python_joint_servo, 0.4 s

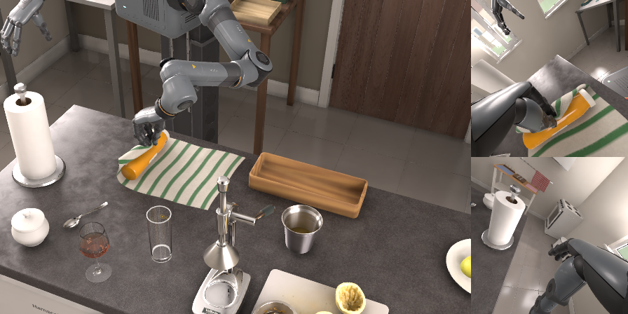R joints 81 50 -48 102 -119 99 -114, 547 -35 255, 0 0 -100, 99 -11 0, 96, tips 17 -13 122, 29 106 123, 6 107 125, -18 107 121. L joints 11 61 7 102 97 -93 -56, 493 384 80, 0 0 -100, -25 97 0, 0, tips 16 -40 125, 24 -52 125, 6 -51 125, -13 -48 121. Torso joints 680. Camera 1460 1380 1149, -63 -45 -63, -61 79 3
right.servo_j([1.414, 0.871, -0.831, 1.776, -2.084, 1.735, -1.996])
right.gripper.move(0.096)
right.move_thumb(0.017, -0.013, 0.122)
right.move_index(0.029, 0.106, 0.123)
right.move_middle(0.006, 0.107, 0.125)
right.move_ring(-0.018, 0.107, 0.121)
left.servo_j([0.186, 1.073, 0.128, 1.787, 1.701, -1.631, -0.986])
left.gripper.move(0.000)
left.move_thumb(0.016, -0.040, 0.125)
left.move_index(0.024, -0.052, 0.125)
left.move_middle(0.006, -0.051, 0.125)
left.move_ring(-0.013, -0.048, 0.121)
torso.move(0.680)

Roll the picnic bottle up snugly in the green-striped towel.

left.servo_j([0.129, 1.092, 0.186, 1.670, 1.714, -1.668, -1.136])
left.move_thumb(0.023, -0.080, 0.104)
left.move_index(0.022, -0.029, 0.114)
left.move_middle(0.006, -0.038, 0.118)
